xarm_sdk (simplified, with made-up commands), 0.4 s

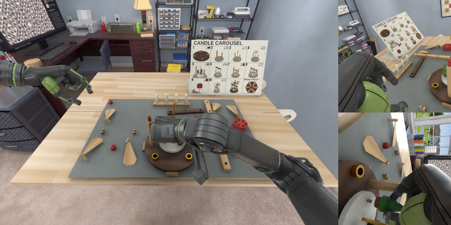R 426 19 111, 66 0 -75, 1 100 1, 8, tips 15 30 124, 16 62 125, 7 45 63, -10 43 56, -22 42 51. L 475 269 239, -2 -55 -83, -71 59 -38, 19, tips 15 -23 124, 15 -70 126, 6 -44 74, -10 -40 66, -21 -39 59. Base. Head 0 42. Camera 106 2 500, 74 0 -67, 0 -100 0
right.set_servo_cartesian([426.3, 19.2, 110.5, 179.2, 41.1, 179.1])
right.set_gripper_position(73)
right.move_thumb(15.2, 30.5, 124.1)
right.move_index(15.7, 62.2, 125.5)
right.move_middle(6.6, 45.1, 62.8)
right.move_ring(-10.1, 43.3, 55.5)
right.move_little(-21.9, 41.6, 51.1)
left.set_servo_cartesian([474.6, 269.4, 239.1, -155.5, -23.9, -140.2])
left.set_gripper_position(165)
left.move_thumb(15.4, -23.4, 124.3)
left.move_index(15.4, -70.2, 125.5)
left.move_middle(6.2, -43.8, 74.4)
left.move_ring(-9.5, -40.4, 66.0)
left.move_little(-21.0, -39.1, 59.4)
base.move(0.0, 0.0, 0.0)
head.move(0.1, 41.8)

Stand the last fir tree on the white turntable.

right.set_servo_cartesian([426.7, 18.0, 103.5, 179.9, 42.1, 179.6])
right.set_gripper_position(0)
right.move_thumb(15.9, 41.9, 120.8)
right.move_index(17.2, 50.5, 122.5)
right.move_middle(6.5, 45.1, 62.7)
right.move_ring(-10.2, 43.6, 55.3)
right.move_little(-21.3, 40.9, 51.2)
left.set_servo_cartesian([474.9, 269.3, 239.0, -155.5, -23.9, -140.2])
left.set_gripper_position(163)
left.move_thumb(15.5, -23.5, 124.3)
left.move_index(15.2, -70.7, 125.7)
left.move_middle(6.1, -43.9, 74.6)
left.move_ring(-9.6, -40.3, 65.6)
left.move_little(-21.5, -39.1, 58.9)
base.move(-0.1, 0.2, 0.0)
